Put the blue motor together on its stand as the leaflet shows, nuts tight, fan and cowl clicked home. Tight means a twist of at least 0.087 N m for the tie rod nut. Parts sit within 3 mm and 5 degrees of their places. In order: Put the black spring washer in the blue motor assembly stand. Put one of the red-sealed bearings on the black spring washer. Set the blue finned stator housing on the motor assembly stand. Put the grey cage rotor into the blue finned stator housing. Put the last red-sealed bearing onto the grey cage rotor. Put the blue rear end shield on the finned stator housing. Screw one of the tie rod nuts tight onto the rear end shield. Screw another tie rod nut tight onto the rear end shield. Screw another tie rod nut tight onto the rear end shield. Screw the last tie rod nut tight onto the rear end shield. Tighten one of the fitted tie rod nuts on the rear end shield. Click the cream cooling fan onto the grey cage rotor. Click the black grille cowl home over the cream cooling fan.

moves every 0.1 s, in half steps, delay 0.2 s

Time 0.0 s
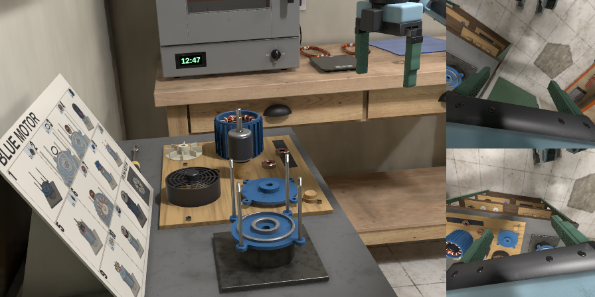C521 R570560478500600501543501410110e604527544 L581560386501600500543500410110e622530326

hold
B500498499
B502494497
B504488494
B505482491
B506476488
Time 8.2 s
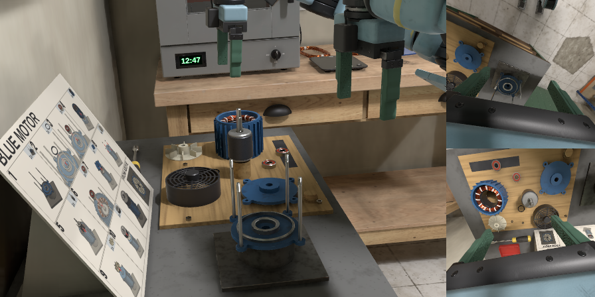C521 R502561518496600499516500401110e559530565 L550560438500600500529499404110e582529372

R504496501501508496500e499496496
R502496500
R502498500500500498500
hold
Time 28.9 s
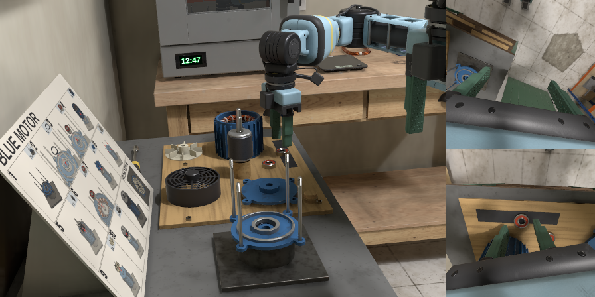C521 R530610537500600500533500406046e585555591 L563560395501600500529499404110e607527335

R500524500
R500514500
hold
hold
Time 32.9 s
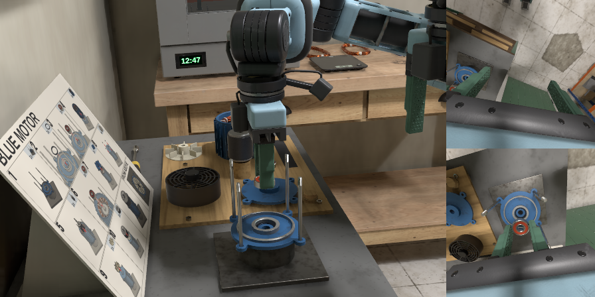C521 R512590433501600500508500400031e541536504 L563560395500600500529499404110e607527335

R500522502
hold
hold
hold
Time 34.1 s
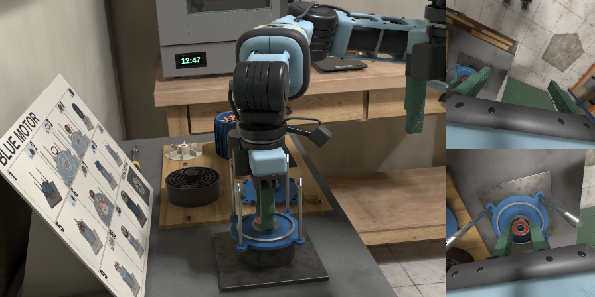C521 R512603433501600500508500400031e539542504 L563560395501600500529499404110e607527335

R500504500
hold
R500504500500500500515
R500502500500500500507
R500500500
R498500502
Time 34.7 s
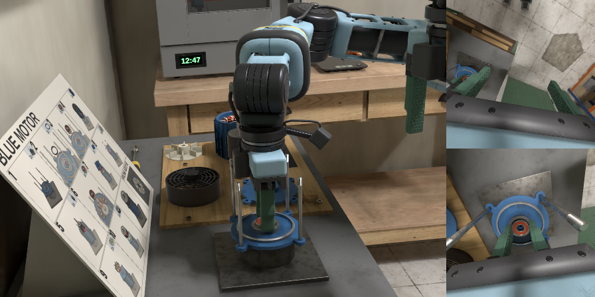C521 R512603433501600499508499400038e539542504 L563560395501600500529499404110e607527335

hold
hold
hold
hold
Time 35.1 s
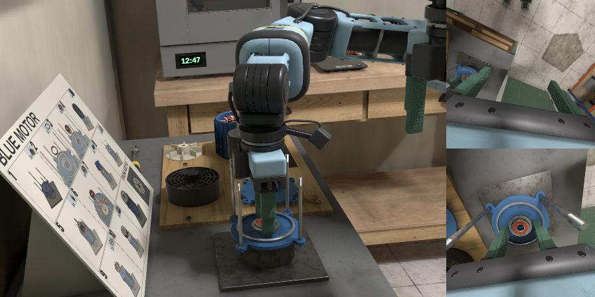C521 R512603433500600500508500400038e539542505 L563560395501600500529499404110e607527335

hold
R500472500e504478499 Le500500500
R500440500
R500412500
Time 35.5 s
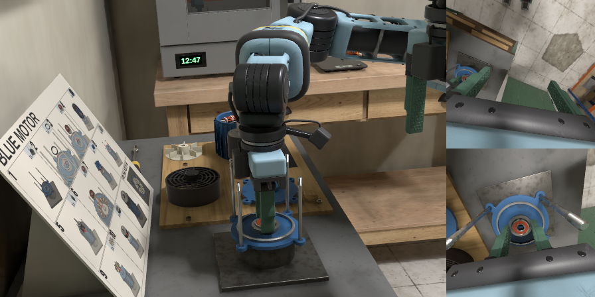C521 R512602433501600500508500400038e540540504 L563560395501600500529499404110e607527335

R500400500
R500392500e517450492
R500394508e517450494
R499406535e515454521
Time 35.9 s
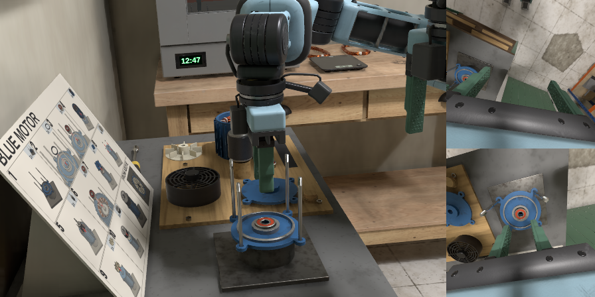C521 R512581433500600499508499400038e542531504 L563560395501600500529499404110e607527335

R498426566
R495450593
R496470605
R495486610e508496596
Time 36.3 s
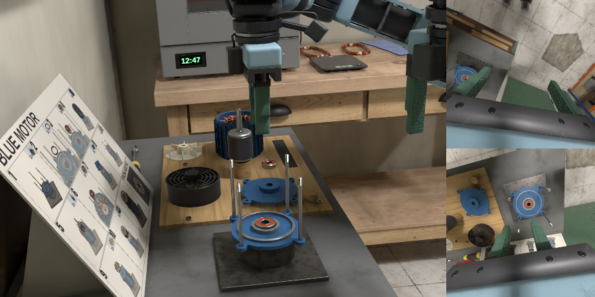C521 R511564446500600499508499400038e544523514 L563560395501600500529500404110e607527335

R495496610e514498597
R495502610
R495506610
R495510610
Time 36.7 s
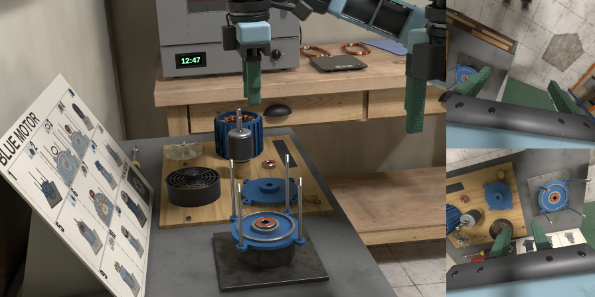C521 R510562470500600499508499400038e547524535 L563560395500600500529500404110e607527335

R495514611
R495518610e531522579
R495522610502502500500e534520573
R494524608e538526572
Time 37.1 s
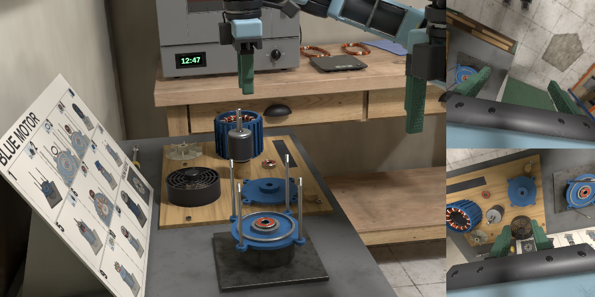C521 R509565494500600499508499400038e552529554 L563560395501600500529499404110e607527335

R496528607e536532566
R496532605e540530561
R495536603
R495540601
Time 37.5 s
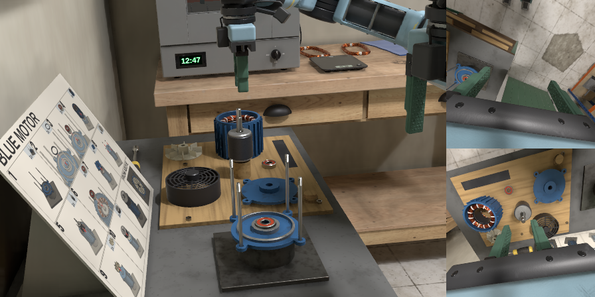C521 R507572517500600500508500400038e560535569 L563560395501600500529499404110e607527335

R496546597
R497548580
R497548564
R498542539
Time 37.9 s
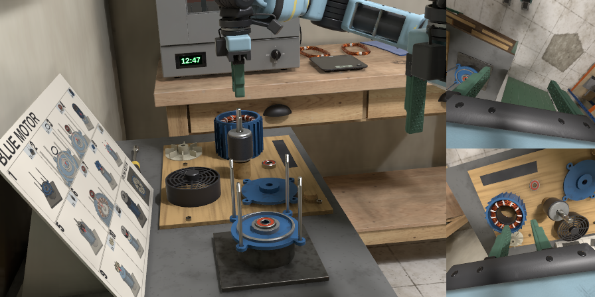C521 R506581537500600499508499400038e568543579 L563560395500600500529499404110e607527335

R498534521
R500520508
hold
hold
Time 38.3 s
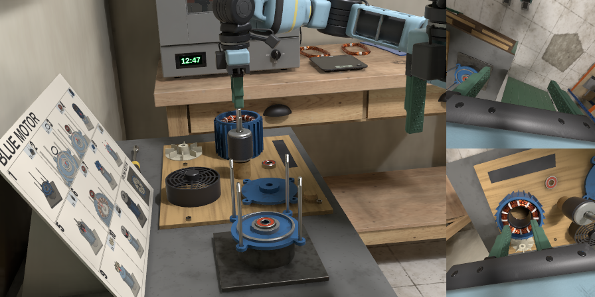C521 R506588543500600500508500400038e571546582 L563560395501600500529499404110e607527335

hold
R500500498500500500470
hold
R500500500
hold
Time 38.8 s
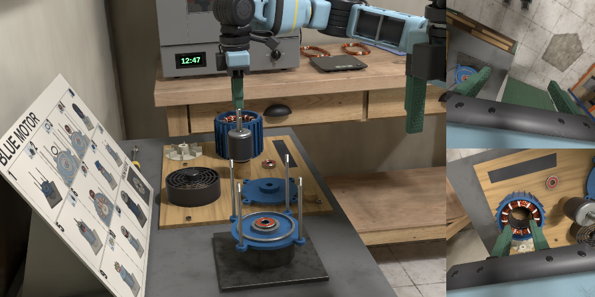C521 R506589543500600500508500400020e571546582 L563560395501600500529499404110e607527335

hold
hold
R498512500
R496532501
R496552501
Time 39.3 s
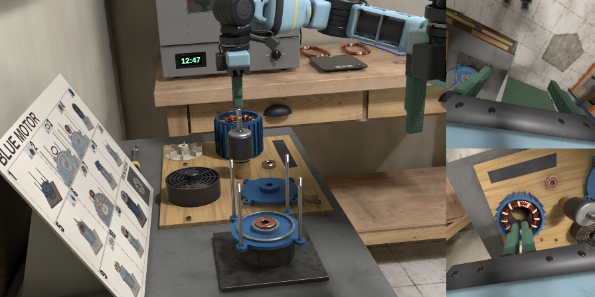C521 R506589543500600500508500400007e571546582 L563560395501600500529499404110e607527335

R498562500e500512502
R500566500e500512502
R500566500500498500500e500512502
R500560502e500512500
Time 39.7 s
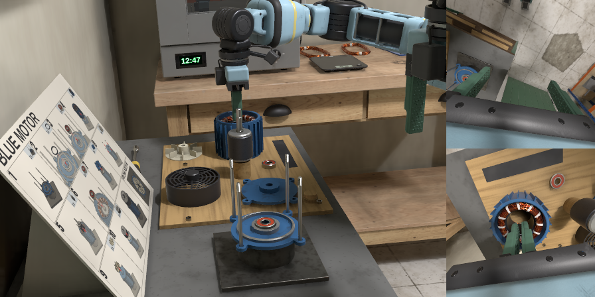C521 R505600543500600500507500400007e571549582 L563560395501600500529499404110e607527335

R500546500500500500500
R500530500
hold
hold
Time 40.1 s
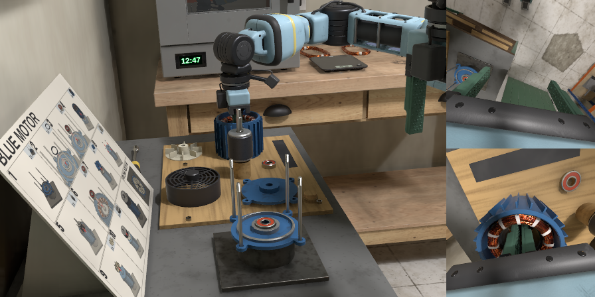C521 R505612543501600500508500400007e571551582 L563560395501600500529499404110e607527335

hold
R500498500500500500531
hold
R500496500
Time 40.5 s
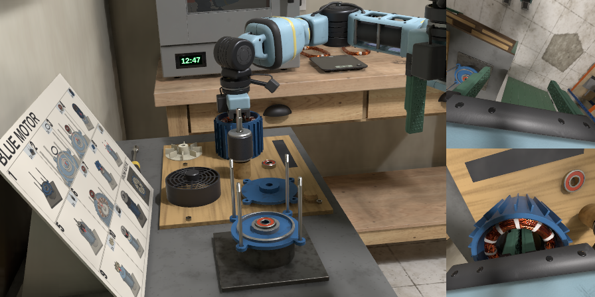C521 R505612543501600500508500400011e571551582 L563560395501600500529499404110e607527335

hold
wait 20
R500482500
R500464500
R500436498
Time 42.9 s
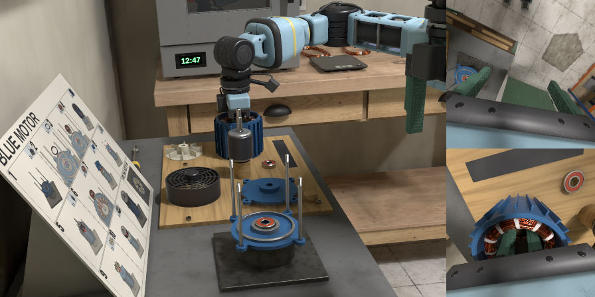C521 R506612543501600500508500400020e571551582 L563560395501600500529499404110e607527335

R499408496
R501390496
R501382494
R501380485e491458486
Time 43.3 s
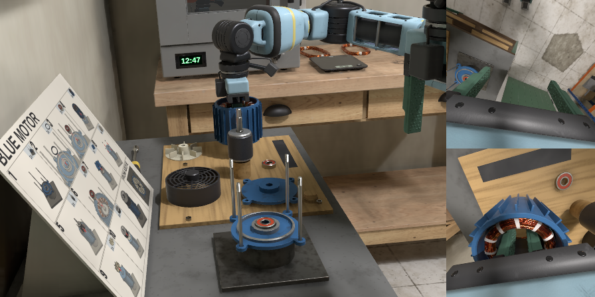C521 R505598544501600500508500400020e571549582 L563560395501600499529499404110e607527335

R502382473
R504390450500502502500
R505404427
R506420411500502500500
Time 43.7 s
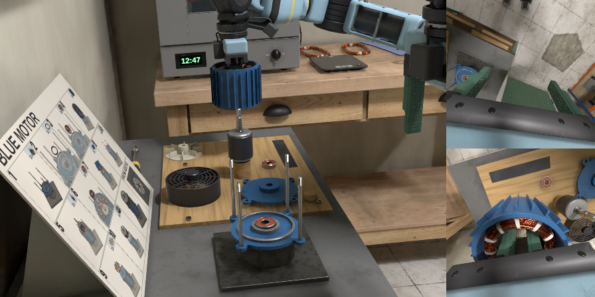C521 R506576538501600500507500400020e568541578 L563560395501600499529499404110e606527335

R506434403500502500500
R507444398500502500500e463454442
R509452396500502500500
R508458394498504502500
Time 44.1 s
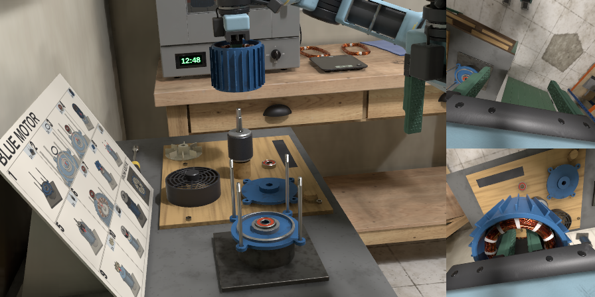C521 R506564518501600500506500400020e560533567 L562560395501600499529499404110e607527335

R508466392
R508470392500502500500e470466427
R508474392500502500500e474466424
R508478392e475472421
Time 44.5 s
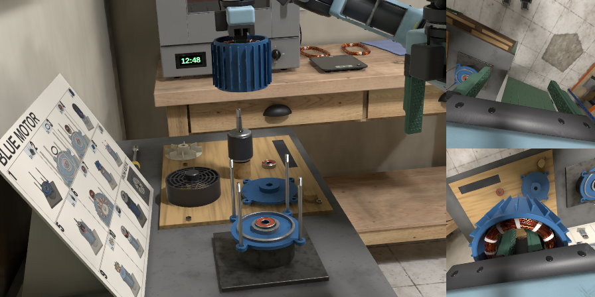C521 R508560495501600500503500400020e553526553 L562560395501600499529499404110e606527335

R508482392498502502500e476476417
R508486394500504500500e480482414
R508488394e486484413
R508494392498502502500
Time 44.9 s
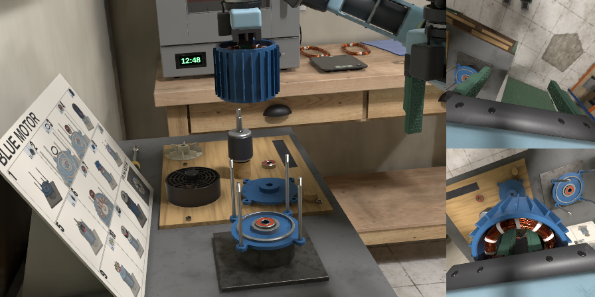C521 R509559472501600500501500400020e547522535 L563560395501600499529499404110e607527335

R508500394498502502500
R507506396500502500500
R506512403500504500500e498502406
R507520417e502504424
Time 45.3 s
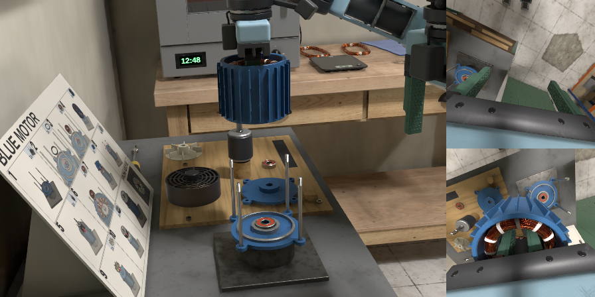C521 R511561449501600500499500400020e545522515 L563560395501600499529499404110e607527335

R505522438
R503522465
R501516484
R499504496
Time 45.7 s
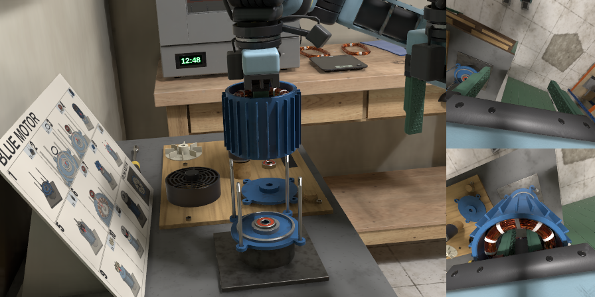C521 R512569434501600500498500400020e545525502 L563560395501600500529499404110e607527335

hold
R502484502
hold
hold
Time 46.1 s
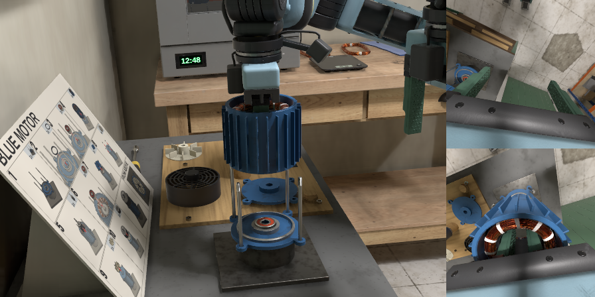C521 R512571433501600500498500400020e544526502 L563560395501600500529499404110e607527335

hold
R502486502
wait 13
R505498503
R507510503
R507520503
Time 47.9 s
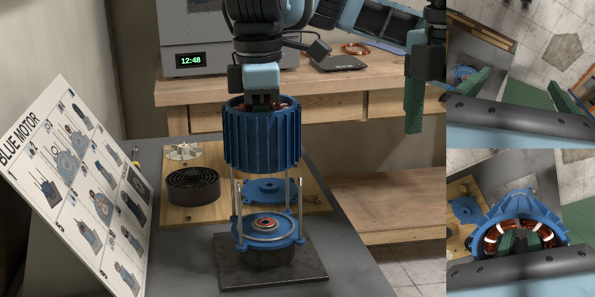C521 R512572433501600500498500400020e544527502 L563560395501600500529499404110e607527335

R503518503
R502518502
R504518499
R504520499e500500502
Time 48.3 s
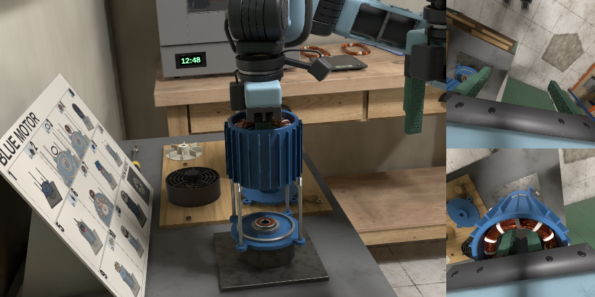C521 R512579434501600500498500400020e543530504 L562560395501600500529499404110e607527335

R502520502e499504504
R502518502e496510501
R502520502e497512503
R502518502e498504500
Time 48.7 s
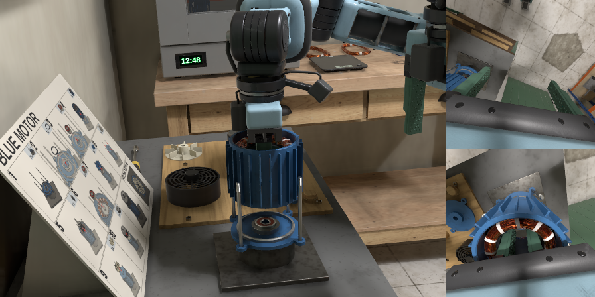C521 R512587434501600500498500400020e542533504 L563560395501600500529499404110e607527335

R502520502e498506502
R504518499e498508502
R502518500e498510500
R502516500e498510500
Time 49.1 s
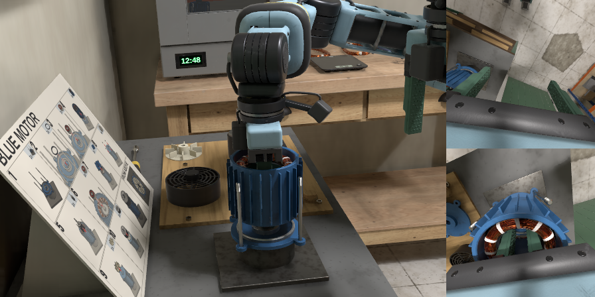C521 R512595434501600500497500400020e541536505 L563560395501600500529499404110e607527335

R502510500
R502502500
R502496500
R500496500
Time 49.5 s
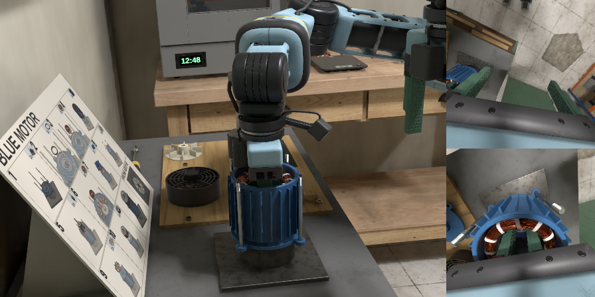C521 R512600433501600500497500400020e540539505 L562560395501600500529499404110e607527335

R500502498
hold
hold
hold
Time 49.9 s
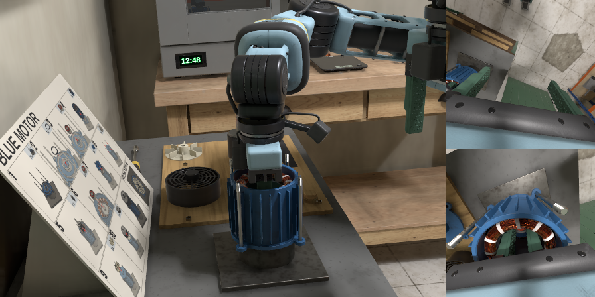C521 R512600433501600500497500400020e540540504 L563560395501600500529499404110e607527335

hold
hold
hold
R500500498500500502490
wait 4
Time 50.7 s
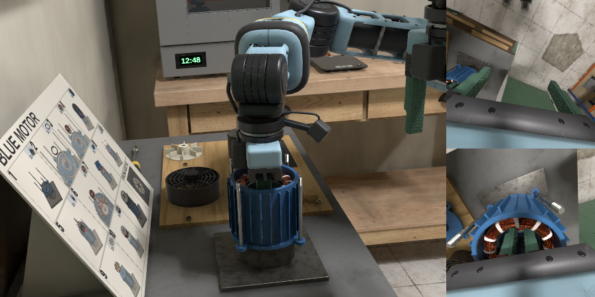C521 R512600433501600499498499400010e540539504 L563560395501600500529499404110e607527335

R500502502
hold
hold
R500474500
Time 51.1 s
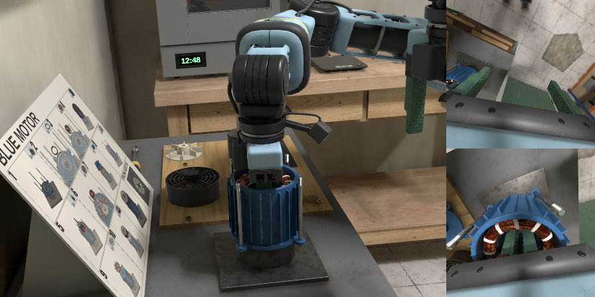C521 R512600433501600500498500400010e540539504 L563560395501600500529499404110e607527335

R500444500
R500416500
R502402500e515452493
R500394500e518448490
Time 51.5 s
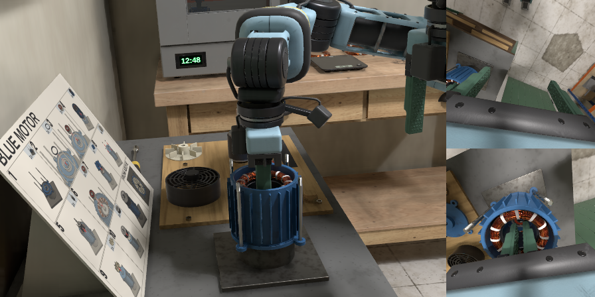C521 R512590433500600500498500400010e541535504 L563560395501600500529499404110e607527335

R501398506e519450492
R498420537
R495442573500498500500
R492468596500496500500
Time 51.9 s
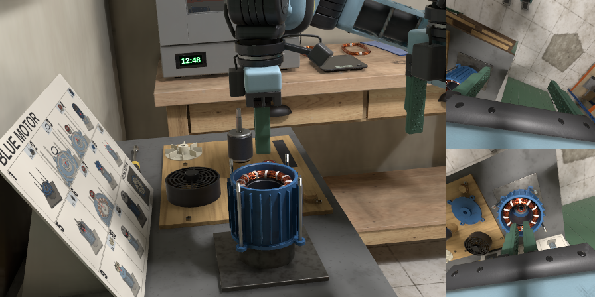C521 R512569436500600500498500400010e545525505 L563560395501600500529500404110e607527335

R491484604500496500500
R492494606500496498500e506502595
R492498608502496498500e511504592
R492502608502496500500e515508589
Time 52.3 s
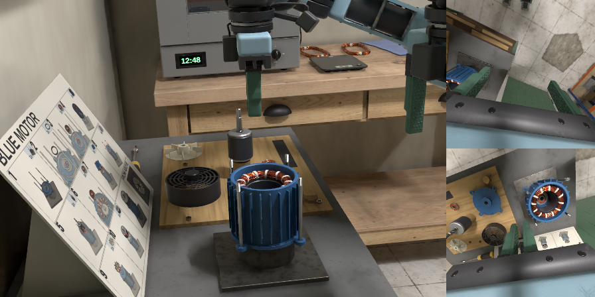C521 R510564458500600499501499400010e545524525 L563560395501600500529499404110e607527335

R492506606500496500500e518512586
R492510606500496500500e522516583
R492514606502496500500e525520579
R491516604502496500500e528520574
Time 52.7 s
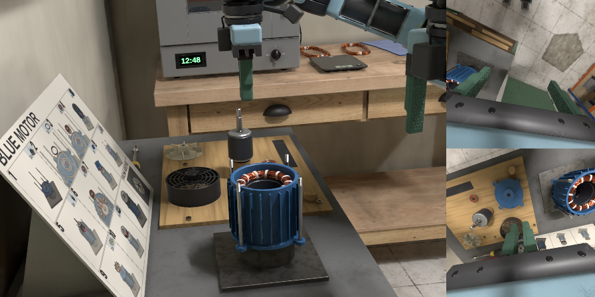C521 R508565481500600499504499400010e549526544 L563560395501600500529500404110e607527335

R493520600500496500500
R494524587500496500500
R495528571
R496530548
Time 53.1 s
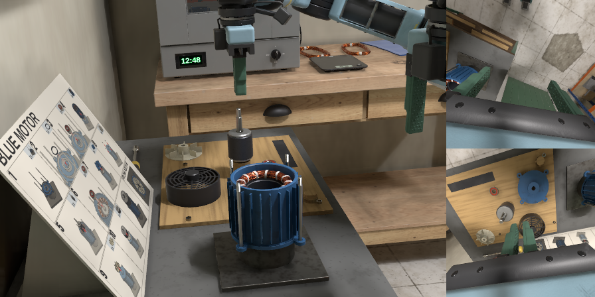C521 R506570502500600499507499400010e554532560 L563560395500600500529499404110e607527335

R498528527
R500516510502498500500
R500504502
R500500500500500500500
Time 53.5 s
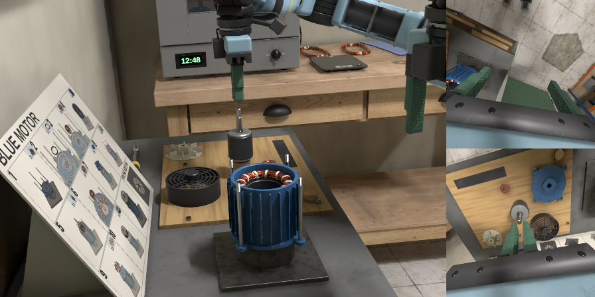C521 R506575510500600500508500400010e557535564 L563560395501600500529499404110e607527335

hold
R500500500500500500520
hold
hold
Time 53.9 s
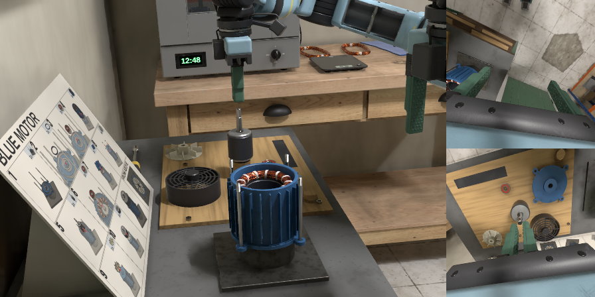C521 R506575510500600500508500400013e557535564 L563560395501600500529499404110e607527335

hold
R500504500
R500520500
R498538502
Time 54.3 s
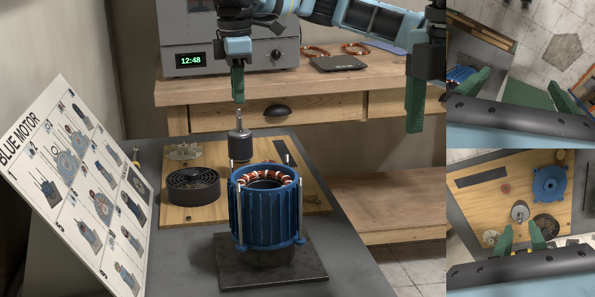C521 R506575509500600500508500400030e556535564 L563560395501600500529499404110e607527335

R498552502
R498556502e502516508
R500550500e501512506
R500536500e501510504
